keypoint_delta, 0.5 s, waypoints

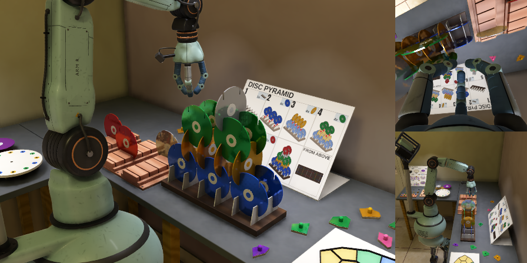R -18 386 1255, 6 100 0, 7 0 100, 19, tips 0 -17 146, 15 9 146, -15 9 146. Base. Camera 687, 0 38 92, 100 -1 0

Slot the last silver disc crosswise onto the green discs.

R441605588467499500515500490t500500501i500500500m500500500
